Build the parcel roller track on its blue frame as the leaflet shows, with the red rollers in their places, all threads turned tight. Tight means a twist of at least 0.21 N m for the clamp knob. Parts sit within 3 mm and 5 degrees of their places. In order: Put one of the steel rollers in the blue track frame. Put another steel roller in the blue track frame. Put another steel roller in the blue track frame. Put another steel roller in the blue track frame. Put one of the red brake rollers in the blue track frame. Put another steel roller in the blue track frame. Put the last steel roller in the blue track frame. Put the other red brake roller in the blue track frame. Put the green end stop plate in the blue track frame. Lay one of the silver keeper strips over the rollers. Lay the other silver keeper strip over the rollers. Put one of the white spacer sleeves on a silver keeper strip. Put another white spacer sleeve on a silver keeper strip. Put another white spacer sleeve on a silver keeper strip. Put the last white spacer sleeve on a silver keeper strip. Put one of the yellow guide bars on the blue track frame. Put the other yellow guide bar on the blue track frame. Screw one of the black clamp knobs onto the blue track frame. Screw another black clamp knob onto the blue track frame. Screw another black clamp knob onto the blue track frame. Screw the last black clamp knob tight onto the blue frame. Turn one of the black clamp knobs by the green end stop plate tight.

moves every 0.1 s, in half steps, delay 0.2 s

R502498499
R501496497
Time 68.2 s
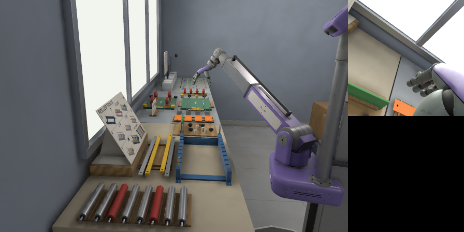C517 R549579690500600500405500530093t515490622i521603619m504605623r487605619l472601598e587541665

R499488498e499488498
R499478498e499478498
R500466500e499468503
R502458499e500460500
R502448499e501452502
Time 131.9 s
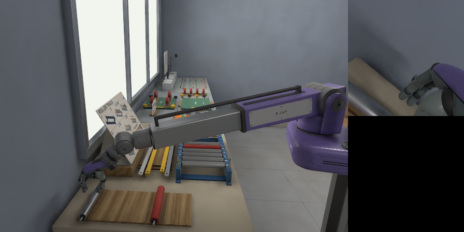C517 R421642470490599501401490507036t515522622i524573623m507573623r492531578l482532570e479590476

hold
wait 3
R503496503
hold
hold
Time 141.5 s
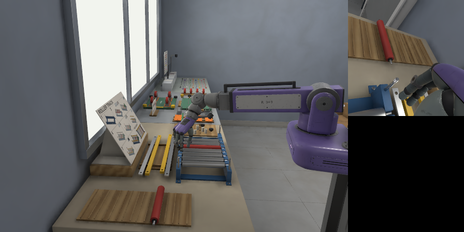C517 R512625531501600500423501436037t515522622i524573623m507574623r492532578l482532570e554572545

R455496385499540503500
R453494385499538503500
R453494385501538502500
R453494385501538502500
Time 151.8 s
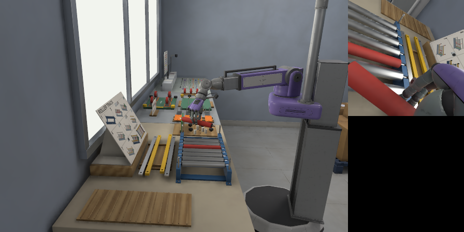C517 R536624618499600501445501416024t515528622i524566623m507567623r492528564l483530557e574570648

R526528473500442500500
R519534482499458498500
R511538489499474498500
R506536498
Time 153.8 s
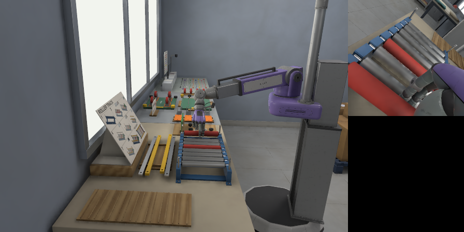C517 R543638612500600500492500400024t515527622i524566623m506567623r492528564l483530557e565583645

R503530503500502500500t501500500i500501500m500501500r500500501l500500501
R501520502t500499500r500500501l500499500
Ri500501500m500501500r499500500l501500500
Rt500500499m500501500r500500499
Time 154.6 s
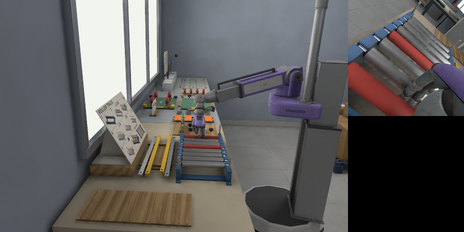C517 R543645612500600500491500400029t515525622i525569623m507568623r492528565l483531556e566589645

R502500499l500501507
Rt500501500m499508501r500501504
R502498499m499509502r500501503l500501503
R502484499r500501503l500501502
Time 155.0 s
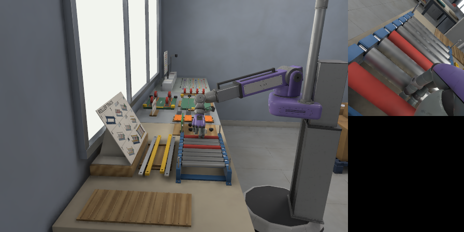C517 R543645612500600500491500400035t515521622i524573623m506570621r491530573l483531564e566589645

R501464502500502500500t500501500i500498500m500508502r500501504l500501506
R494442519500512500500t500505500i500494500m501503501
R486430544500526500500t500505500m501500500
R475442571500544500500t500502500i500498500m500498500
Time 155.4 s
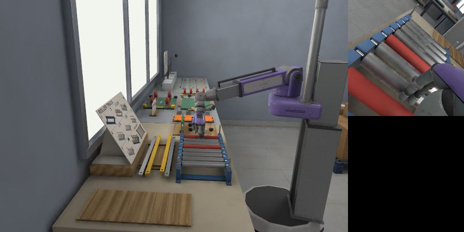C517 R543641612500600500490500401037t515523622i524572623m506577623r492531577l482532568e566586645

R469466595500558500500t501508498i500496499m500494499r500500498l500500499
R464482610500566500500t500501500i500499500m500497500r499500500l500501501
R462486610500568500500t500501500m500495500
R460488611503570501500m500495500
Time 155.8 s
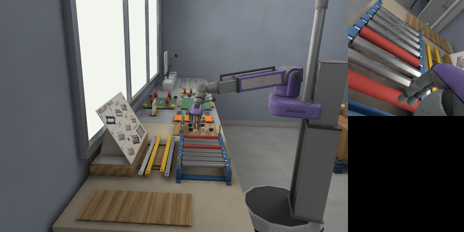C517 R537631628500600499458499409026t515529621i524566623m506573623r492531578l482532569e570577655

R463488612503570501500m500495500l500500501
R463486612503568501500t500507498i500496499m500497499r500500498l500500499
R463486612501568502500t500499500i500501500m500499500r500500499l500500501
R461486613501570502500i500501500
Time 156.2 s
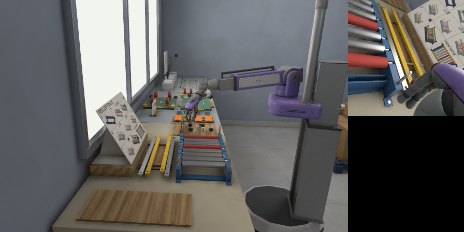C517 R529628650500600499421500439024t515529622i524567623m506568623r491531579l482532570e574575669

R463488612503570501500t500496501
R465488605503566501500
R466490598503560501500
R476502569502542499500
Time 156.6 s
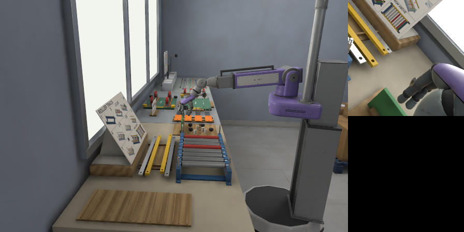C517 R522626672500600499402500482024t515528622i524567623m506567623r491532579l482532571e574573678

R488518537503522501500
R497520514503508501500
R501510504
R503502501
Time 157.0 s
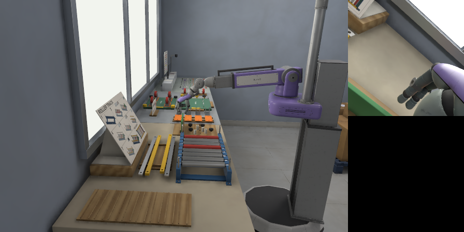C517 R517628684500600499400500507024t515528622i524567623m506567623r491532579l482532571e570574683

hold
hold
R503510501500502500500
R503524501
R501540502
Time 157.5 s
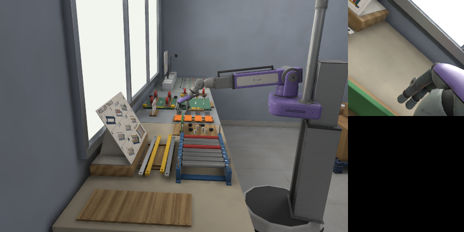C517 R517628684500600500400500508024t515528622i524567623m506567623r491532579l482532571e570575683

R501544502
R503538501
R503526501
R503514501
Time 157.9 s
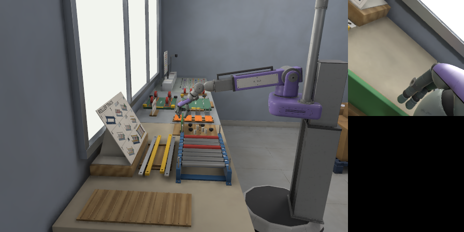C517 R517636684500600500400500508024t515528622i524567623m506567623r491532579l482532571e570581683

hold
hold
Rt500501500i500498500m500498500
Rt500505500i500495500m500495500
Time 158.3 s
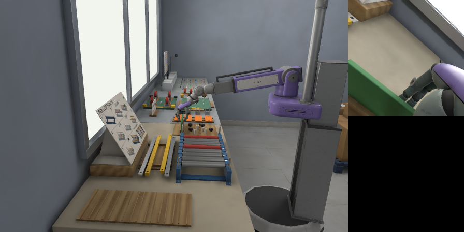C517 R517640684500600500400500508024t515528622i524567623m506567623r491532579l482532571e570584683

hold
Rt500504500i500495499m500495500
Rt500504500i500495499m500495500
Rm500495500
Rt500504500i500499500m500495500
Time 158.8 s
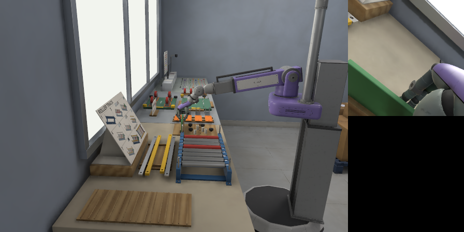C517 R517640684500600500400500508015t515533622i524562623m506562623r491532579l482532571e570584683

Rt500503500m500495500
Rt500504500i500499500m500495500
Rt500499500i500496499m500500499
Rm500501499
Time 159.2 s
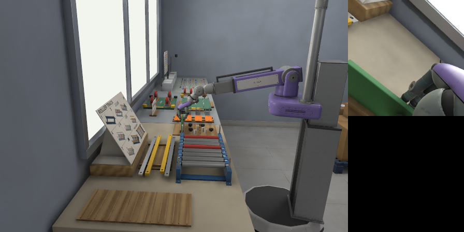C517 R517639684500600500400500508007t515536622i524559622m506557623r491532579l482532571e570584683

Ri500496499
Rt500503499i500501500m500499500l501500500
Rt501511497i499498500m499495499r500499498l501500499
Rt502517493i498494498m499492496r501499496l502499496
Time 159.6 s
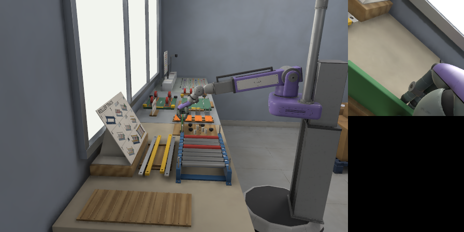C517 R517639684500600500400500508007t515534622i524556621m507557623r491532579l482532571e570584683

Rt502519492i498490497m499490495
Rm499490495r500499496l502499496
Rr500499496l501499496
Rm500490495r500499496l501499496
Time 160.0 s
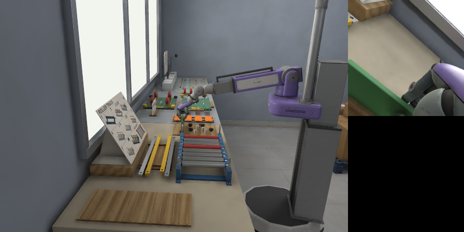C517 R517640684500600500400500508003t515538621i523556621m506556623r492531576l483531567e570584683

Rr500499496l501499496
Rr500499496l501500496
Rr500499496
R503486501r500499496l500500498
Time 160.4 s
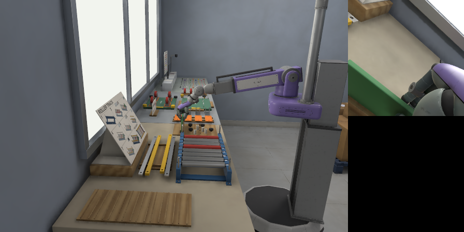C517 R517640684500600500400500508003t515538622i524555621m507556622r492529571l484530562e570584683

R503466501r500499496l500500498
R503436497500502500500
R505406490500508500500r500500496l500501499
R516404468500524500500
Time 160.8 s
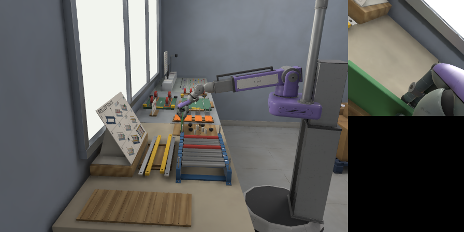C517 R517635684500600500400500509003t515537622i524555621m507556622r492528567l483530558e570582683

R530428438500546500500
R539454411501564502500
R542466401499570503500
R544470400499572503500
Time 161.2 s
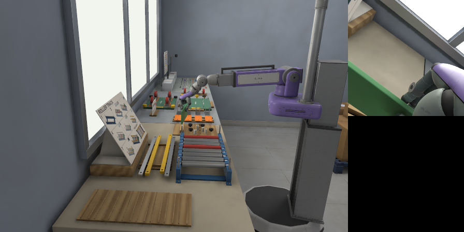C517 R521620675500600500405500530003t515537622i524555621m507556622r492528565l483531557e573568673

R544470400499574503500
R544470400499572503500
R545470402498572501500
R545472402498572501500
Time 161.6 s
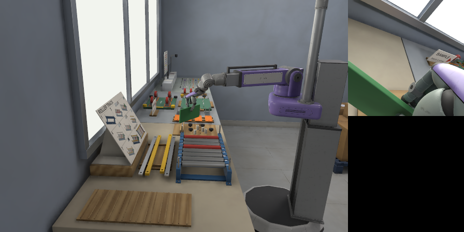C517 R530613655497600500432498573003t515537622i524555621m507556622r492528565l483531557e577564647

R542470401498572501500
R544476400498572501500
R544484400496572500500
R535518421496558500500
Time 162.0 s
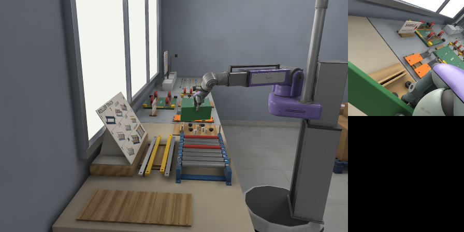C517 R538608635495600500475498597003t515537622i524555621m507556622r492528565l483531557e575559622

R520564456497532499500
R507586485499512498500
R503574497
R502542499
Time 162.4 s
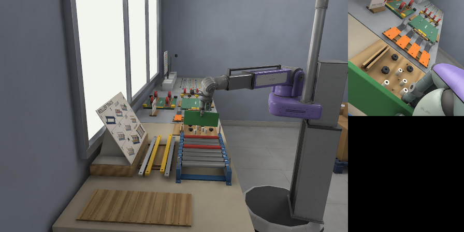C517 R544615622494600500508500600003t515537622i524555621m507556622r492528565l483531557e570562606

R503518501
hold
hold
R503502503496504500500
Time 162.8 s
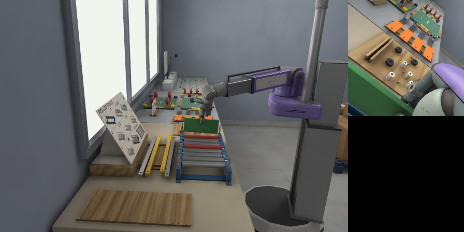C517 R544623622495600500508500600003t515537622i524555621m507556622r492528565l483531557e570571606

R504506505496506500500
R503510503
R503512501498502501500
R503512501
R503508503
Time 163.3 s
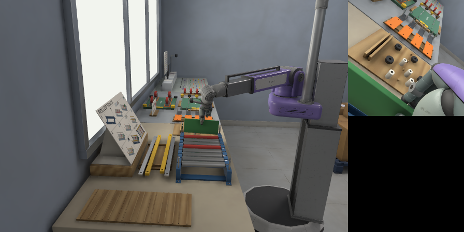C517 R544625622495600499511502599003t515537622i524555621m507556622r492528565l483531557e569572607

R505504502
R507502502
R507504502
R503508501499500498500
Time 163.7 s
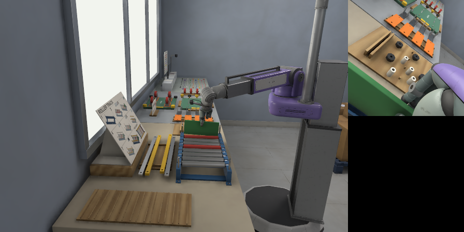C517 R544627622495600498511503599003t515537622i524555621m507556622r492528565l483531557e570573607

R494512502500500494500
R490514502498500490500
R493512503499500492500
R499512503
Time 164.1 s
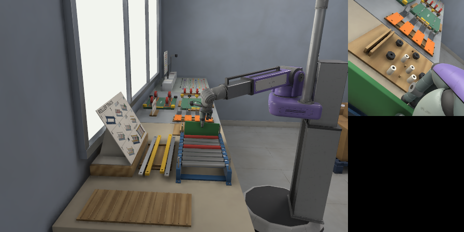C517 R544629622497600498511503599003t515537622i524555621m507556622r492528565l483531557e569575607

R501512502
R503510501
hold
hold
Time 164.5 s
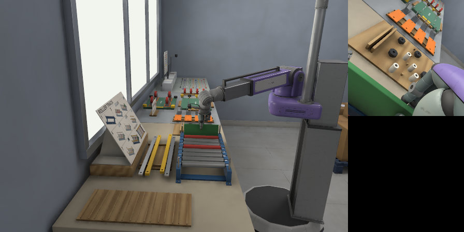C517 R543632622500600497511502599003t515537622i524555621m507556622r492528565l483531557e566578607

hold
R501512502
R501526502499502498500t502513495i499494498m499492496
R499532503t500505499i500498500m499497499r500500499
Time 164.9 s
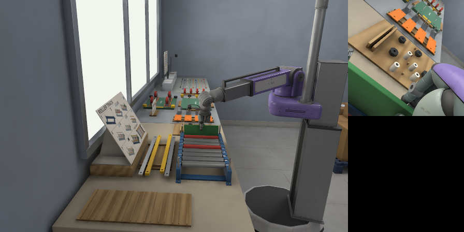C517 R544633622500600498511502599003t515537622i524555621m507556622r492528565l483531557e566578607

R501526502t500499500i500501500m500501500r500500499
R501514502498500501500r499500500
Rt500500499i500501500r499500500
Rt500500499i500501500m500501499r500500499
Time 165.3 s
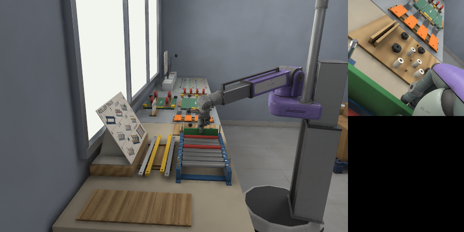C517 R543639622501600497512502599005t515536622i524555621m507556623r492528565l483531557e565584607

Rt500498500i500503501m500503500r500500499
Rt500493500i500508501m500507500r500500503l500500503
R503498501t500492500i500510501m500509500r500501506l500500505
Rt500495500l499501510
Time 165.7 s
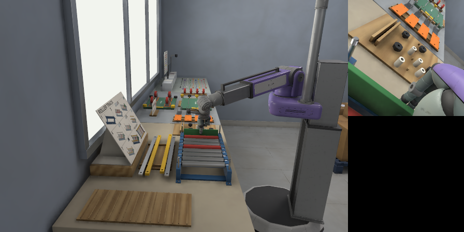C517 R543639622501600497512503599008t515535622i524557622m507558622r492528565l483531557e565584607

Rl499501506
R501492502r500501503l500500503
R501476502r500501503l500501502
R501456502l500501502
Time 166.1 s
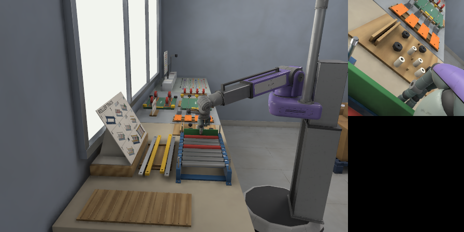C517 R543639622501600497512503599024t515528622i524567623m507567622r492529572l482531565e566584607

R503434501r499501503l500501502
R503426501r499501503l500501505
R503438501
R501460502r500501502
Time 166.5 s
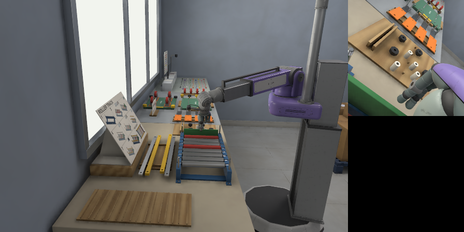C517 R543632622501600497512503599024t515528622i524567623m507567622r492530575l482532567e566577607

R500482500
hold
R501498502
hold
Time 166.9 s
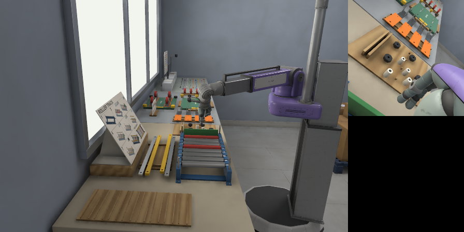C517 R543623622501600497512503599024t515528622i524567623m507567622r491532579l482533571e566570607

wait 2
Ri500501500m499500501
Rt500494501i500509500m499504501r500500502
Rt500481503i499521500m499516503r499506519l500502508
Rt500469501i498529497m499527502r495533540l495519528
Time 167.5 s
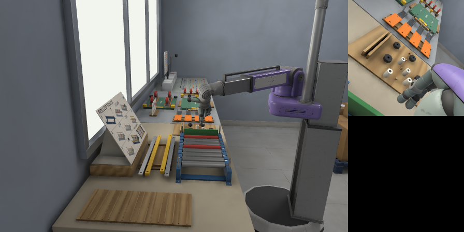C517 R543623622501600497512503599025t515528622i524567623m507567622r491532579l482533571e566570607

Rt500469499i497527495m498531499r495560539l491548533
Ri498517496m498522498r496561522l490560520
Rt500490498m499512498r501540503
Rr502518497l500522495
